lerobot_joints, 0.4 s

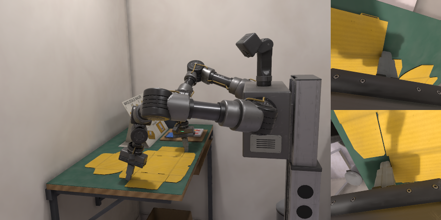R joints 113 20 -125 117 -57 16 92, 436 -170 13, -14 0 -99, 99 0 -14, 0. L joints 106 30 -118 98 -61 -5 67, 607 237 14, 29 -1 -96, 96 -1 29, 0. Torso joints 656. Base. Camera 97 1395 553, 27 -94 -20, -96 -27 -4
{"right_j1.pos": 113.1, "right_j2.pos": 20.2, "right_j3.pos": -125.1, "right_j4.pos": 116.6, "right_j5.pos": -56.7, "right_j6.pos": 15.9, "right_j7.pos": 92.4, "right_grip.pos": 0, "left_j1.pos": 105.6, "left_j2.pos": 29.6, "left_j3.pos": -118.2, "left_j4.pos": 98.4, "left_j5.pos": -61.1, "left_j6.pos": -5.2, "left_j7.pos": 67.1, "left_grip.pos": 0, "t1.pos": 655.8, "forward.pos": 0.0, "left.pos": 0.0, "turn_left.pos": 0.0}

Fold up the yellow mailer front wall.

{"right_j1.pos": 115.0, "right_j2.pos": 21.5, "right_j3.pos": -123.3, "right_j4.pos": 118.1, "right_j5.pos": -58.5, "right_j6.pos": 17.7, "right_j7.pos": 92.8, "right_grip.pos": 0, "left_j1.pos": 107.7, "left_j2.pos": 29.3, "left_j3.pos": -118.9, "left_j4.pos": 98.2, "left_j5.pos": -61.4, "left_j6.pos": -3.4, "left_j7.pos": 67.9, "left_grip.pos": 0, "t1.pos": 656.0, "forward.pos": 0.0, "left.pos": 0.0, "turn_left.pos": 0.0}
